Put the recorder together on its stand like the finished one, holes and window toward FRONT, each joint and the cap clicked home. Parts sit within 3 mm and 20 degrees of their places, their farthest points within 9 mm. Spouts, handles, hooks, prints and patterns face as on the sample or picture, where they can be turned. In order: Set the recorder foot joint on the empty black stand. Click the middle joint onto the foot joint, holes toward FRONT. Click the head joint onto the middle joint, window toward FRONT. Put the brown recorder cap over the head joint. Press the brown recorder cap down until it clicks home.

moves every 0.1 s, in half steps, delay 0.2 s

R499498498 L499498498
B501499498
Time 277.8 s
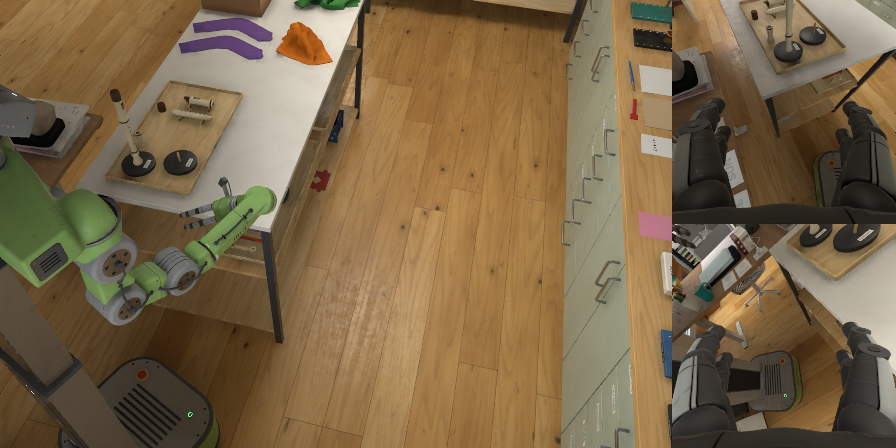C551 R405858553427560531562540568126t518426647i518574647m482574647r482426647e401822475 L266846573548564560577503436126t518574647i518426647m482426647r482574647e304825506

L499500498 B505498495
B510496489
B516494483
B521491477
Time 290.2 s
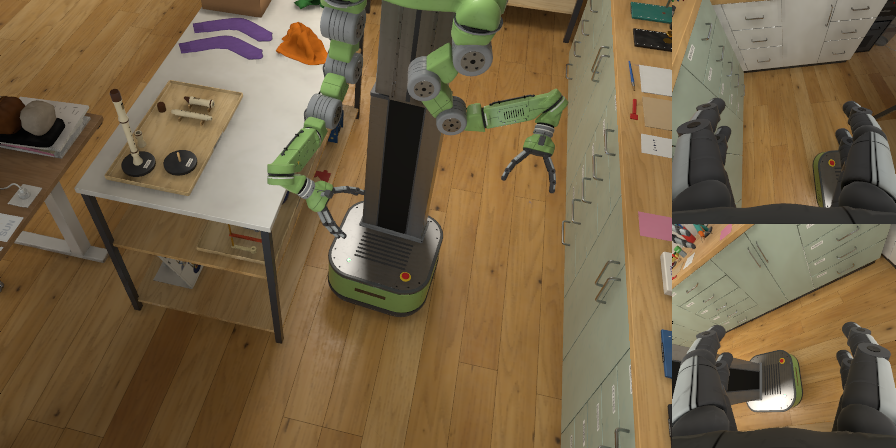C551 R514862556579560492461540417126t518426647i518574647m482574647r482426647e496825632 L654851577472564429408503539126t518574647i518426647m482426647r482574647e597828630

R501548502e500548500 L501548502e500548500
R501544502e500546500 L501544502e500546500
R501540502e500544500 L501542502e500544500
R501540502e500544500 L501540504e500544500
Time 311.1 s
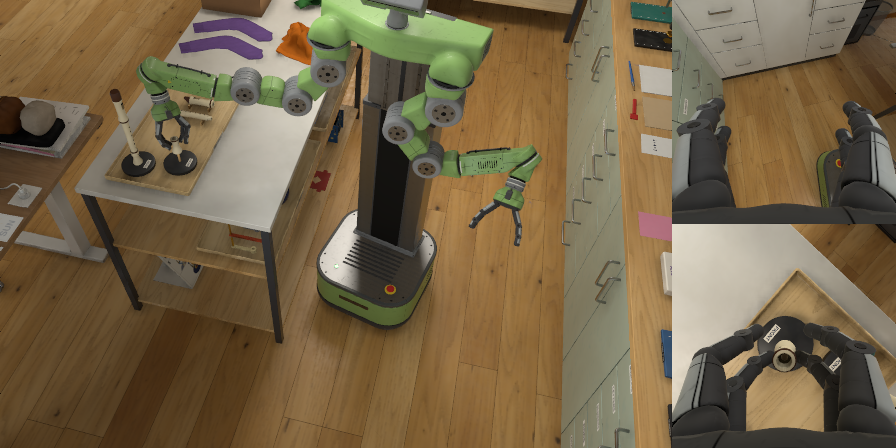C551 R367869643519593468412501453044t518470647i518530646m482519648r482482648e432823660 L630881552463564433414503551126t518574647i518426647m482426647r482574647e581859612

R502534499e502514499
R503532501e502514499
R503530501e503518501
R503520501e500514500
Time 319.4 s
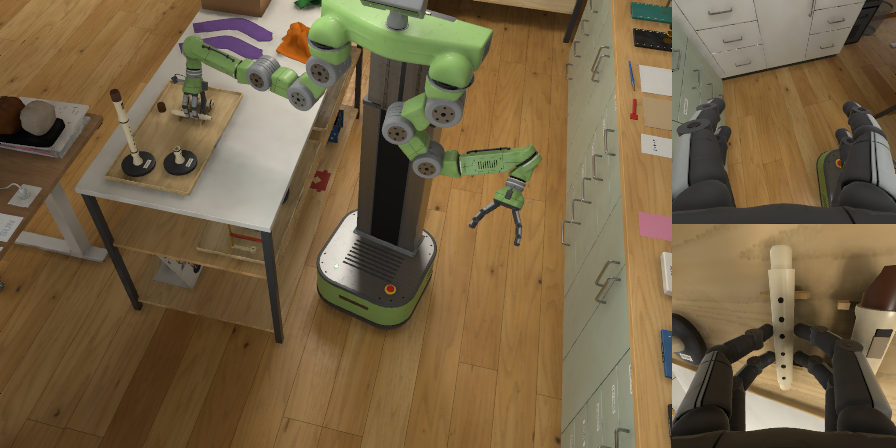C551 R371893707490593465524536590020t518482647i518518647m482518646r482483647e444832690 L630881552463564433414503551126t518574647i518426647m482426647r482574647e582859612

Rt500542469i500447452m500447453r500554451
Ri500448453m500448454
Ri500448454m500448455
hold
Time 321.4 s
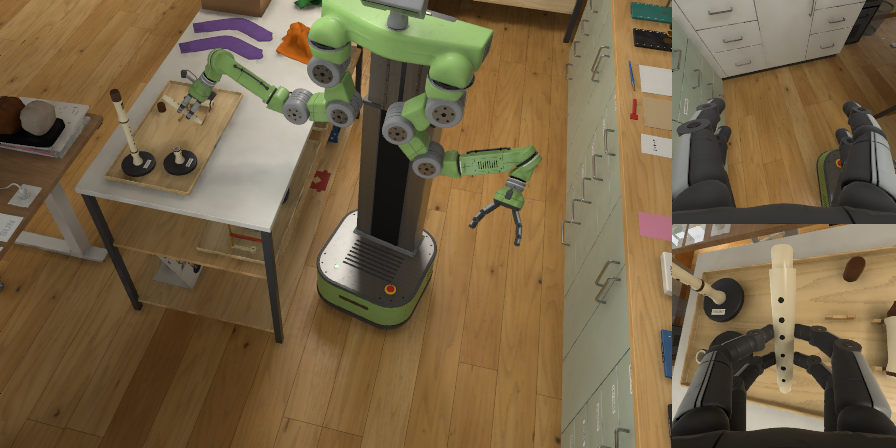C551 R369871684436576491514523596014t518485644i518516644m482515644r482486645e476851666 L630881552463564433414504551126t518574647i518426647m482426647r482574647e581859612

R495466404521506552500
R495470408521506552500
R496478417520506550500
R496488429519506548500
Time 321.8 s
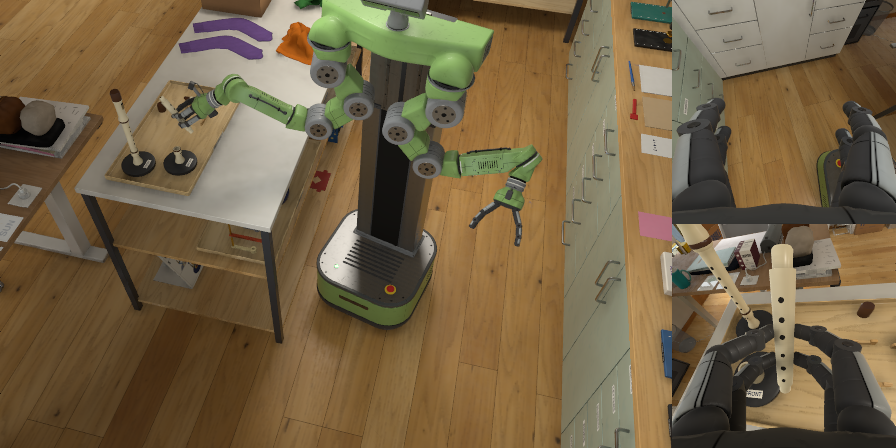C551 R368861665413549505513513598014t518485644i518516644m482515644r482486645e493860658 L630881552463564433414503551126t518574647i518426647m482426647r482574647e581859612

R497498444518504545500
R497506456516504539500
R498514471512504528500
R500516483509502518500
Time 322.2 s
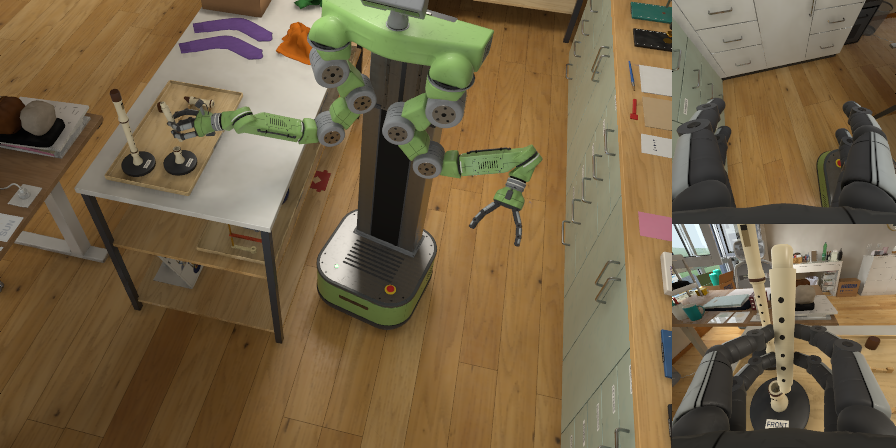C551 R367857650402516514515504599014t518485644i518516644m482515644r482486645e500867657 L630881552463564433414503551126t518574647i518426647m482426647r482574647e581859612

R500514494
R499510498501498504500
hold
hold
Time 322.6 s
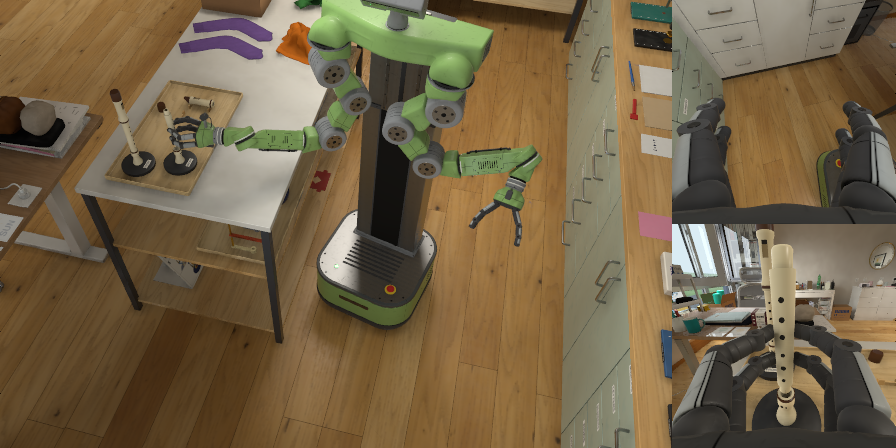C551 R367859646401501516516500599014t518485644i518516644m482515644r482486645e501872658 L630881552463564433414503551126t518574647i518426647m482426647r482574647e581859612

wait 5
R501500502
hold
R501500502
hold
hold
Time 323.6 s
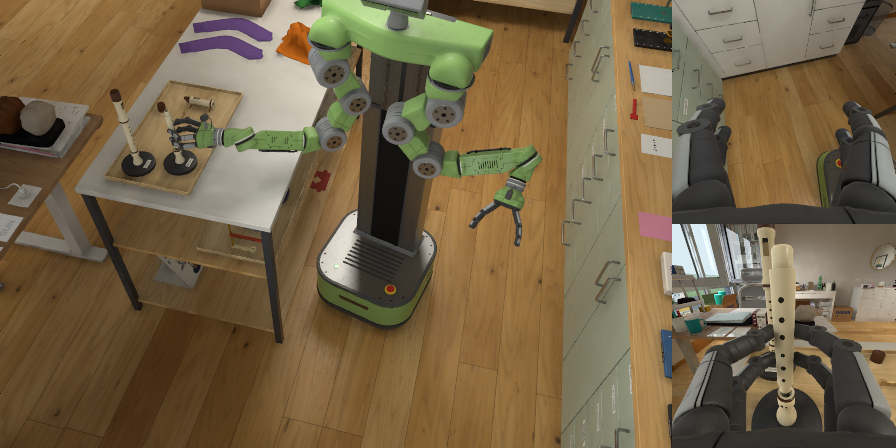C551 R366860646401501515515500599014t518485644i518516644m482515644r482486645e501873658 L630881552463564433414503551126t518574647i518426647m482426647r482574647e581859612

R501502502501506502500
R499506503501510504500
R498512501501512504500
R498516501501512504500
R500516500
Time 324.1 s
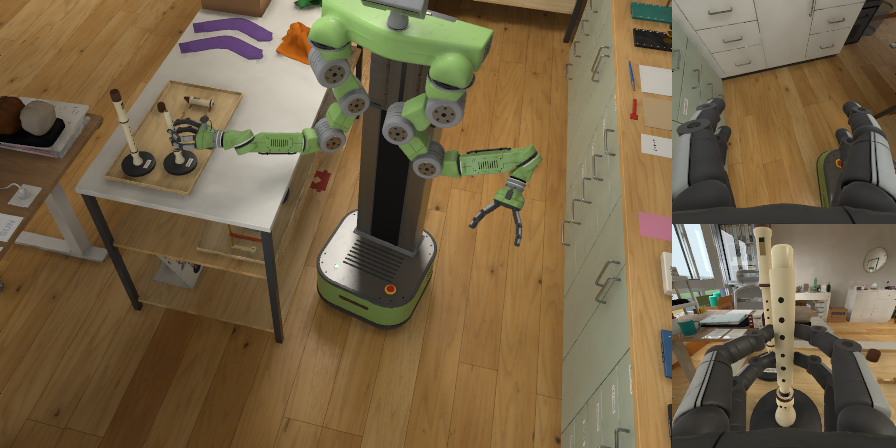C551 R366861646402499520520499598014t518485644i518516644m482515644r482486645e500874657 L630881552463564433414503551126t518574647i518426647m482426647r482574647e581859612

R500516500501502502500
R501512502
R501506502
hold
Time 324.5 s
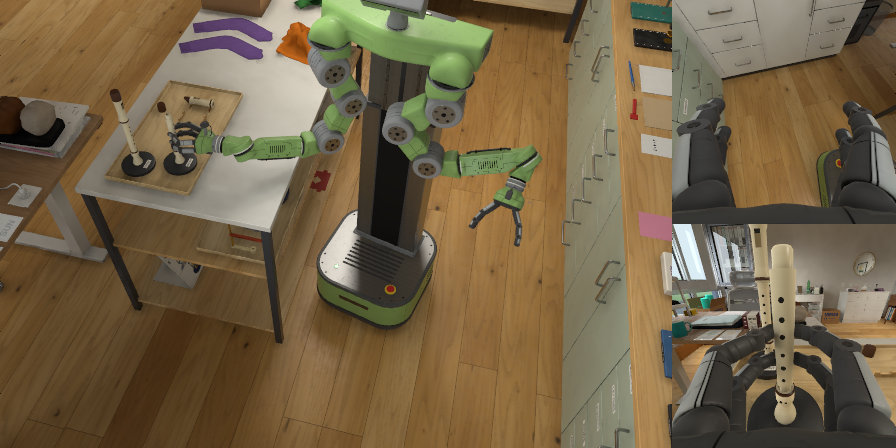C551 R366865646403497524524499597014t518485644i518516644m482515644r482486645e499875657 L630881552463564433414503551126t518574647i518426647m482426647r482574647e581859612

hold
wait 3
R501506502
R501514502
R501518502500496500500
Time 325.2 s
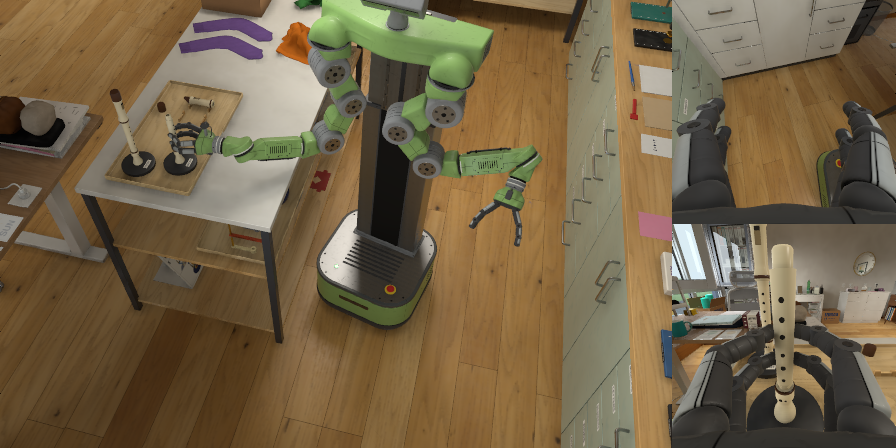C551 R366865646403497524524499597014t518485644i518516644m482515644r482485645e499876657 L630881552463564433414503551126t518574647i518426647m482426647r482574647e581859612

R501522502500490500500
R501528504499484498500
R501532502501482497500
R499532503501494497500
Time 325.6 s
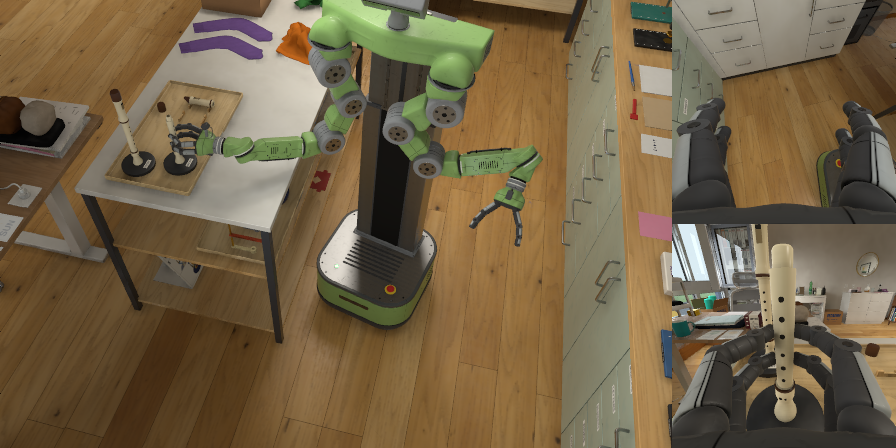C551 R366866646402496521521500598014t519485644i518516644m482515644r482485645e500876657 L631881552463564433414503551126t518574647i518426647m482426647r482574647e581859612

R499530503501508496500
R498530501500514494500
R498530501501514496500
R500530500499510496500
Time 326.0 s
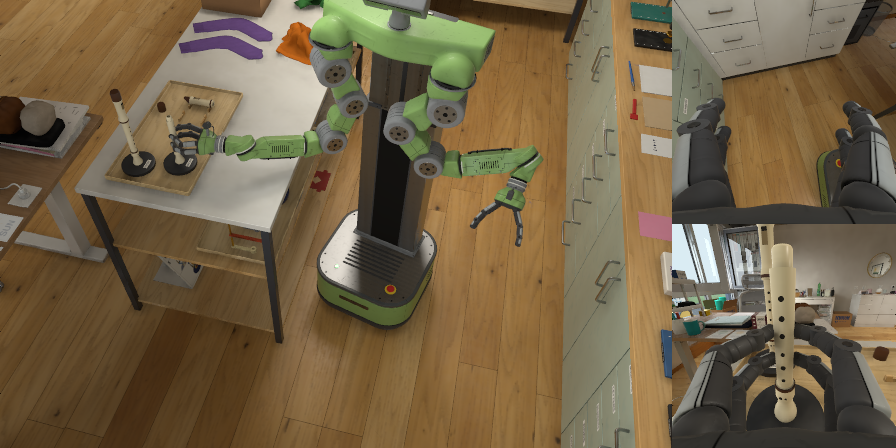C551 R366866646402495517517500599014t519485644i518515644m482515644r482485645e501876657 L631881552462564433414503551126t518574647i518426647m482426647r482574647e581859612

R500528500e500516500 Le500498500
R499518503
R501508502
R501500502
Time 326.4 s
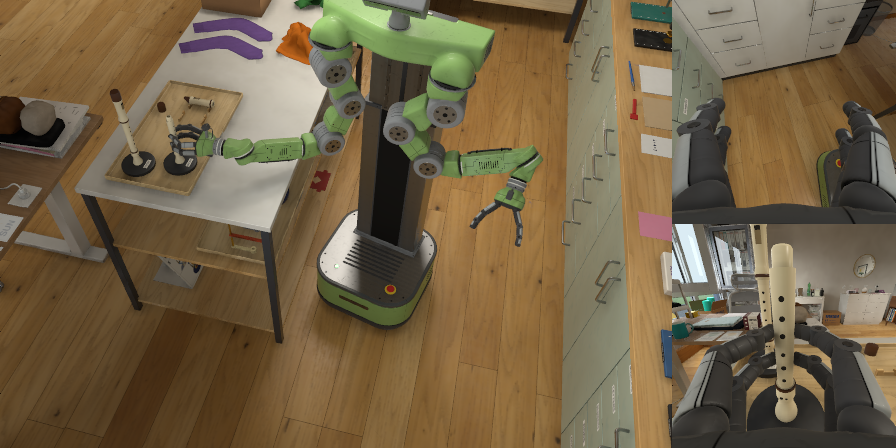C551 R366866646403495523523500597014t519485644i518516644m482515644r482486645e499878657 L631881552463564433414503551126t518574647i518426647m482426647r482574647e581859612

R501494502
R501490502
hold
hold
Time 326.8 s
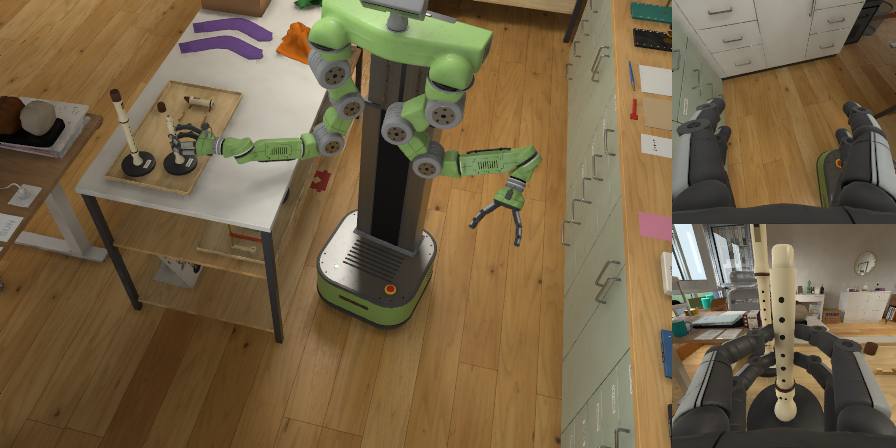C551 R366866646403497524524500597014t519486644i518516644m482515644r482486645e499878657 L630881552463564433414503551126t518574647i518426647m482426647r482574647e581859612

hold
hold
R501498502
hold
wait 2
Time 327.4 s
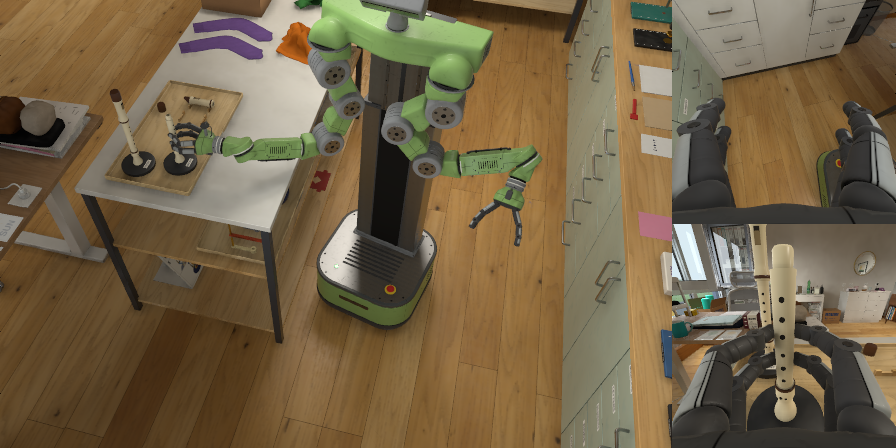C551 R366865646403497524524500597014t519486644i518516644m482515644r482486645e499878657 L630881552463564433414503551126t518574647i518426647m482426647r482574647e581859612

R501500502502492499500
R501504502502482499500
R503506503500478500500
R504506505500478500500
R501504504500484500500
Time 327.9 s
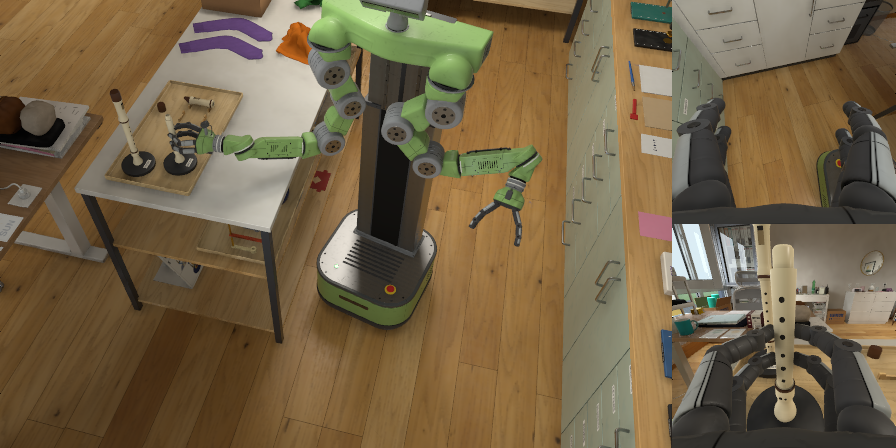C551 R366865646402497518518499598014t519485644i518516644m482515644r482486645e500877657 L630881552463564433414503551126t518574647i518426647m482426647r482574647e581859612

R501502502500492500500
hold
hold
hold
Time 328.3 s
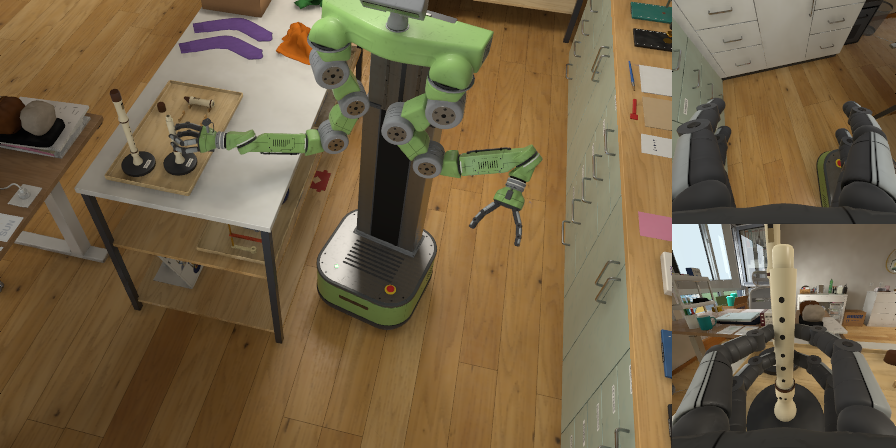C551 R366866646400497507507500600014t519486644i518516644m482515644r482486645e503876658 L630881552463564433414503551126t518574647i518426647m482426647r482574647e581859612

hold
hold
R501502502
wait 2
Rt500523488i500467482m500468482r500533481
Rt500501500i500499500m500499500r500501500
Rt500499500i500500501m500500501r500499500
R500504500t500499500i500501500m500501500
Rt500499499i500501499m500501499r500500499
Rt500499499i500501499m500501499r500500499
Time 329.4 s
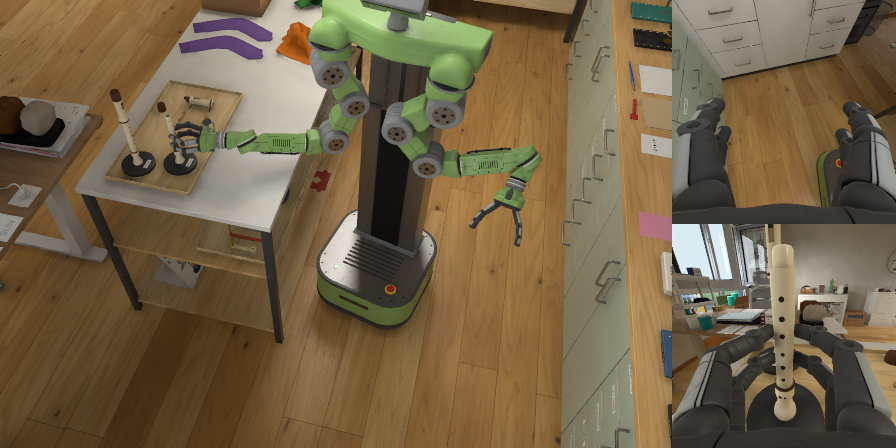C551 R366866647400497506506500600018t519483645i518518645m482517645r482483646e504876658 L630881552463564433414503551126t518574647i518426647m482426647r482574647e581859612

hold
Rt500499500
hold
Rt500501500
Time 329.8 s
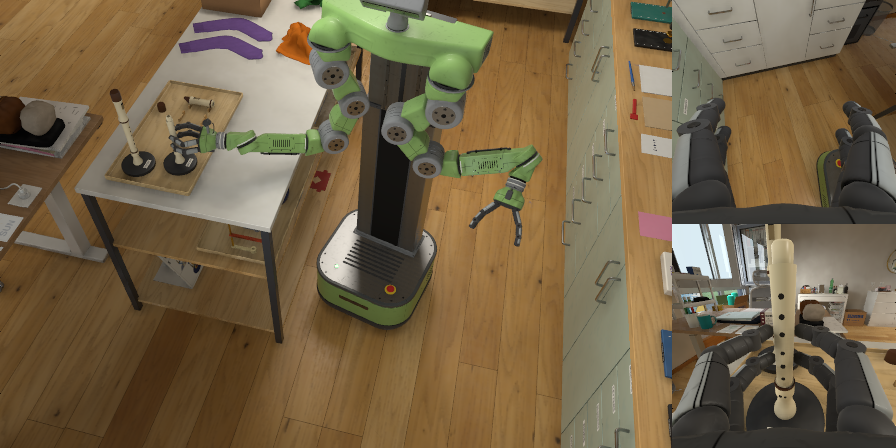C551 R366867646400497506506499600021t519482644i518519645m482518644r482482645e504876658 L630881552463564433414503551126t518574647i518426647m482426647r482574647e581859612

Rt500501500
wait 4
R501498502
R501496502
hold
hold
hold
R513498500t500493501i500506501m500507501r500492501
R525500499t500491502i500508502m500509502r500490502
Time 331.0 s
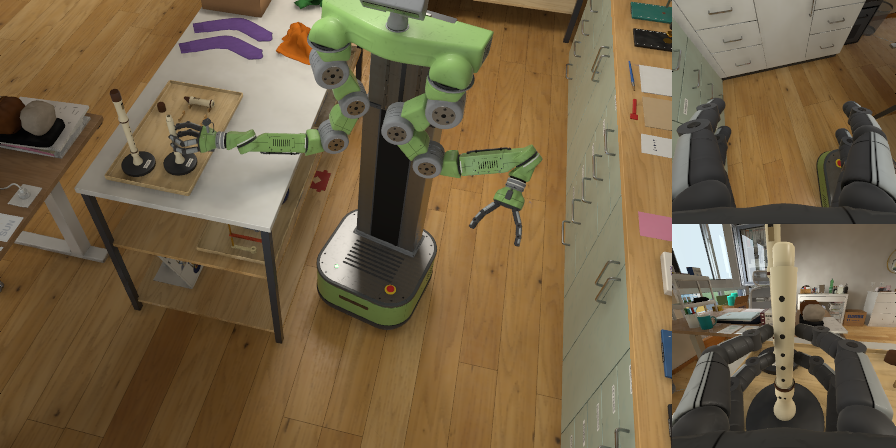C551 R366866647400497506506499600021t519482644i518519645m482518644r482482645e504876658 L630881552463564433414503551126t518574647i518426647m482426647r482574647e581859612

R544504504497510492500t500491501i500508501m500509502
R553506513494520483500t500495501i500505501r500495501
R547510530489530474500m500503501r500497500
R531514546488536466500t500499501i500502501
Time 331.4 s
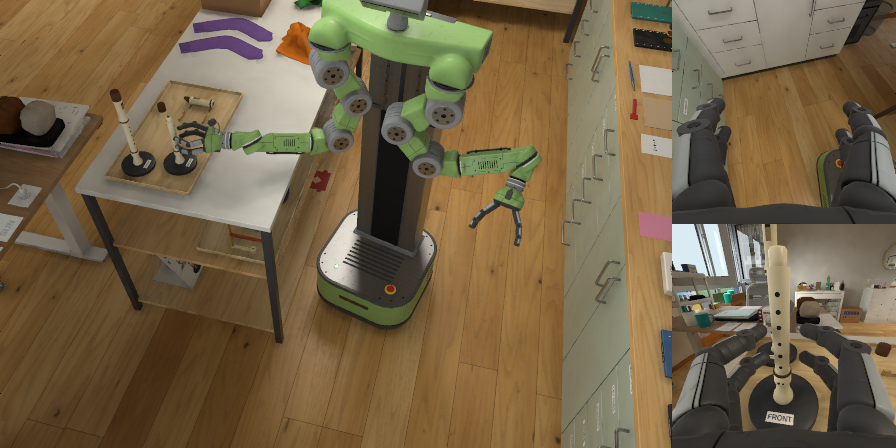C551 R373867647401501511511500599037t519473646i518526646m482526646r482473647e508876659 L630881552463564433414503551126t518574647i518426647m482426647r482574647e581859612

R513514561486538460500i500501500
R501518570484536455500i500501500
R494520579483532451500
R492518584482526449500
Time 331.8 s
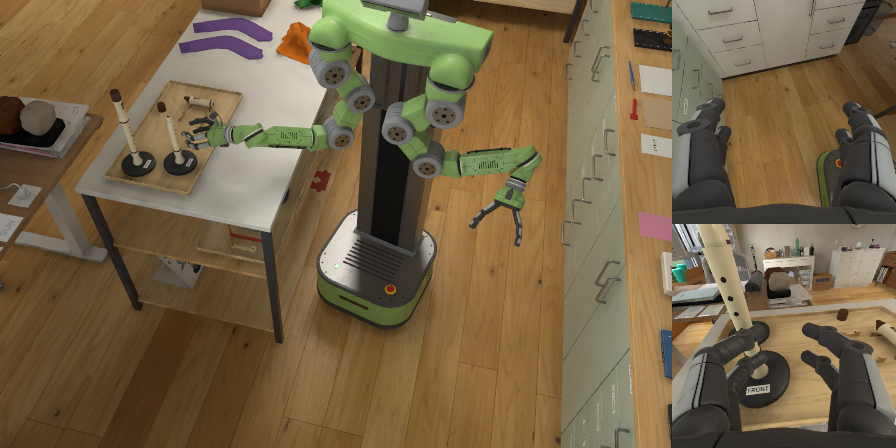C551 R378871658410527533535504593041t519471647i518528647m482528647r482471647e508873660 L630881552463564433414503551126t518574647i518426647m482426647r482574647e581859612

R491514588480522450500
R492512590478516450500
R492510592476510449500
R491506594472506451500
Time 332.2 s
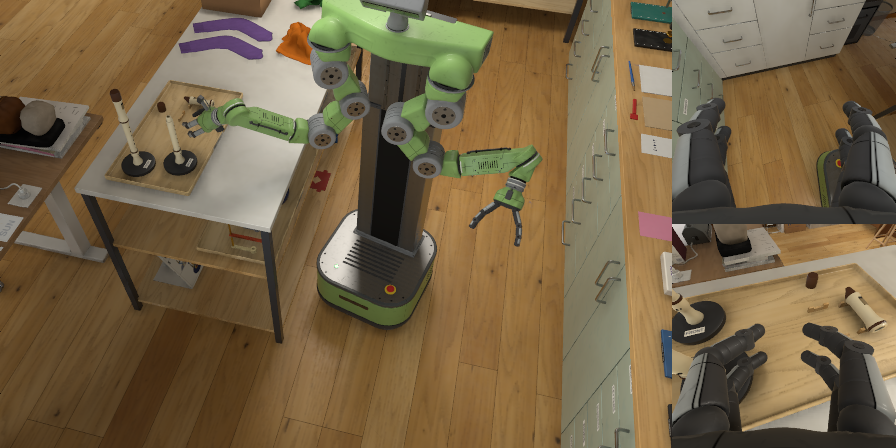C551 R377876676432560542552500585041t519472647i518529647m482528647r482471647e493868656 L630881552463564433414503551126t518574647i518426647m482426647r482574647e581859612

R492502596471500453500
R493496598469494456500e398434560
R493490600468490458500e400428576
R492488603467484461500
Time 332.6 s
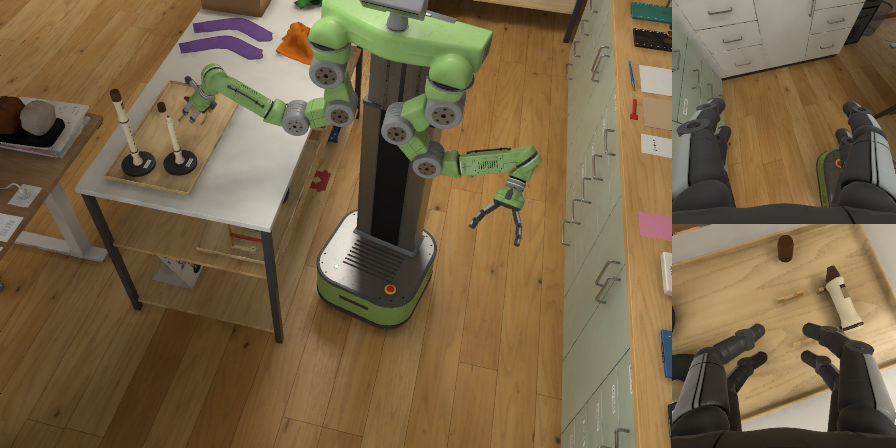C551 R376878696459587528553498584041t519472647i518529647m482528647r482471647e472858662 L630881552463564433414503551126t518574647i518426647m482426647r482574647e581859612

R495488604466478465500
R498488601467472472500
R501494585469470479500
R505502566473470484500
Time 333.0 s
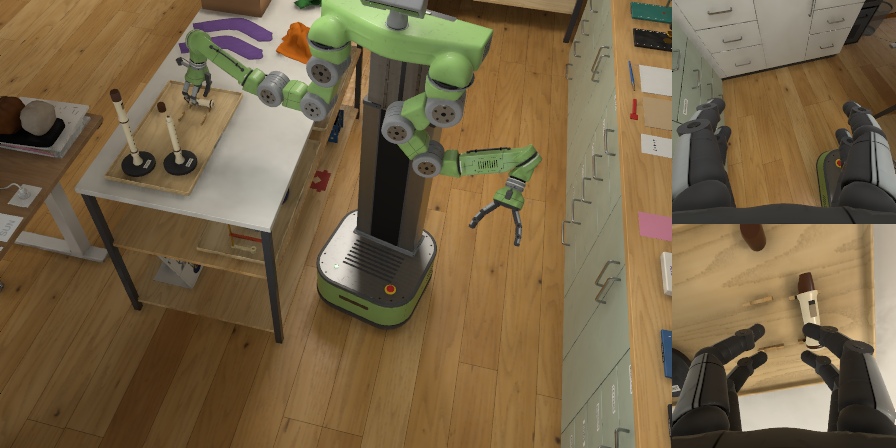C551 R375877717483599502542506590041t519472647i518529647m482528647r482471647e453841680 L630881552463564433414503551126t518574647i518426647m482426647r482574647e581858612

R505516538482478492500
R503522514491488499500
R500520500
R499510498500500500500
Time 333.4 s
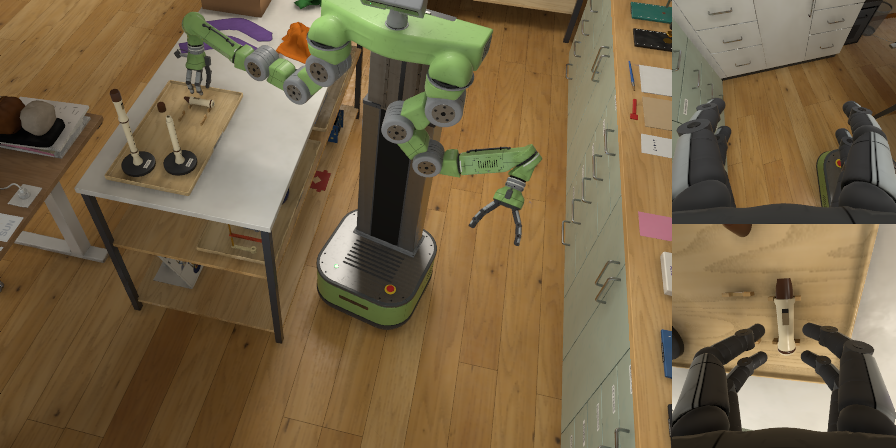C551 R376879728495598482526519595041t519472647i518529647m482528647r482471647e442826696 L630881552463564433414503551126t518574647i518426647m482426647r482574647e581858612

hold
hold
hold
R502498499
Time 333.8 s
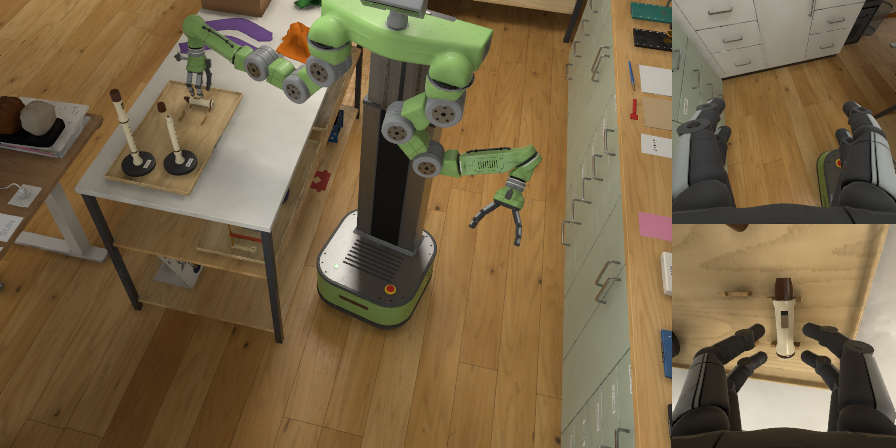C551 R376881728495598481526519595041t519472647i518529647m482528647r482471647e442827697 L630881552463564433414503551126t518574647i518426647m482426647r482574647e581858612

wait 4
R501498497
hold
hold
hold
R502504499
R499512498
R499526496501498502500
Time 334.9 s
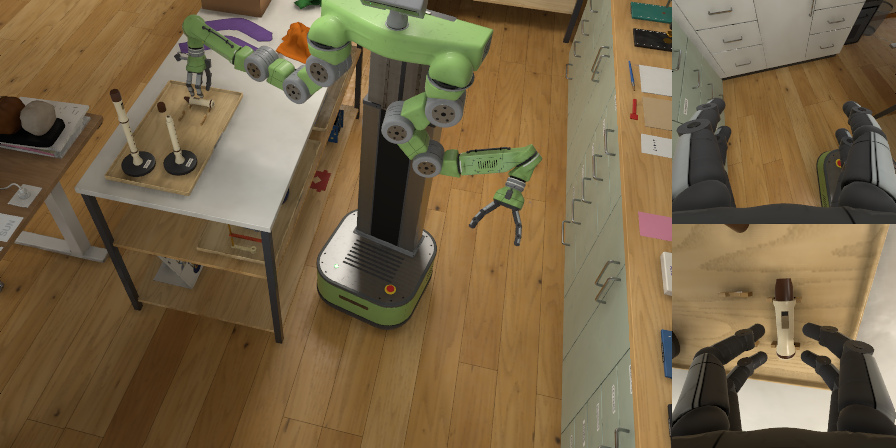C551 R375881728495598481526519595041t519472647i518529647m482528647r482471647e442827697 L630881552463564433414503551126t518574647i518426647m482426647r482574647e581858612

R498538494
R499542492e502530495
R499536492e501528496 Le500500500
R500526494
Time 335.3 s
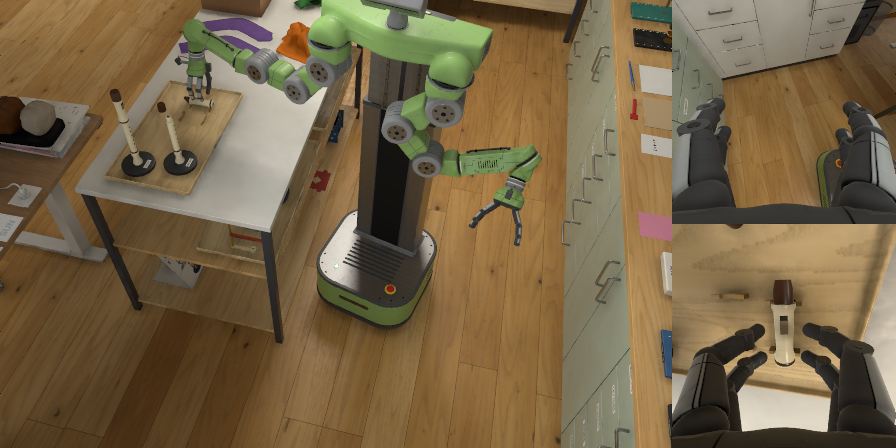C551 R375886728495598481525519595041t519472647i518529647m482528647r482471647e442830696 L630881552463564433414503551126t518574647i518426647m482426647r482574647e581858612

R501512496
R501504497
hold
R502498499
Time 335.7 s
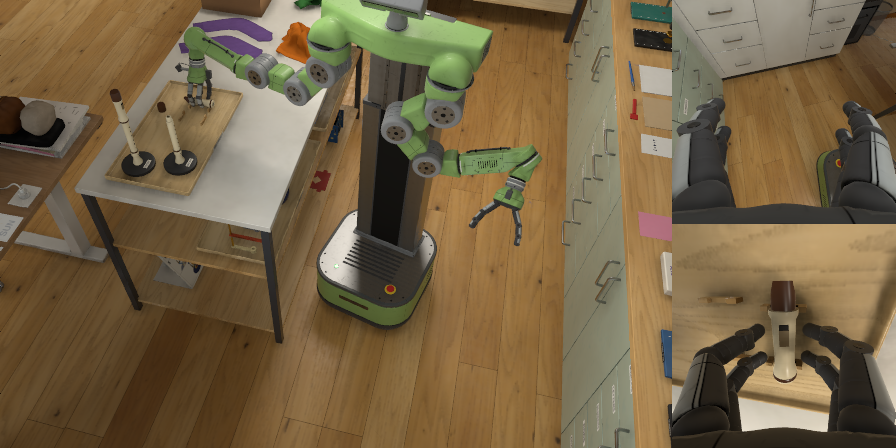C551 R375892727495598481525519595041t519472647i518529647m482528647r482471647e442834695 L630881552463564433414503551126t518574647i518426647m482426647r482574647e581858612

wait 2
Rt500506500i500494500m500494500r500505500
Rt500512500i500489500m500489500r500511500
Ri500488500m500488500r500512500
Rt500506498i500492498m500491498r500508498
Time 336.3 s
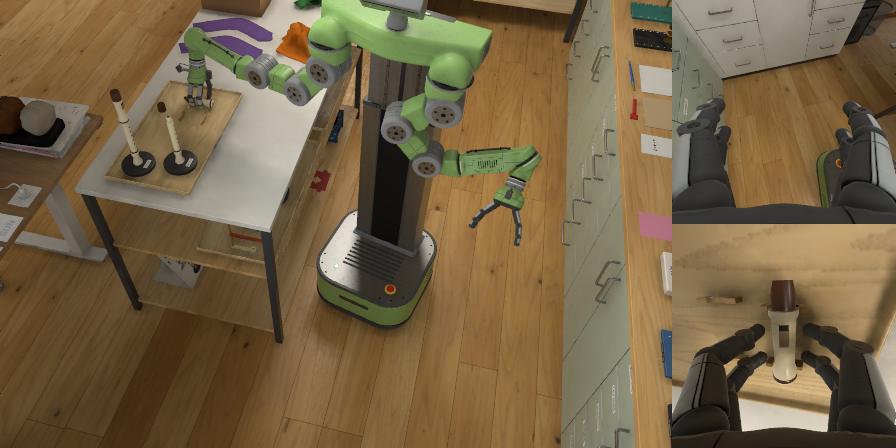C551 R375893727495598482525519595039t519473647i518528647m482528647r482472647e442834695 L630881552463564433414503551126t518574647i518426647m482426647r482574647e581858612

Rt500521490i500471486m500470485r500529486
R502498499t500536478i500452466m500451466r500548467
Rt500543470i500445454m500445453r500555454
Rt500542469i500445453m500445452r500555453
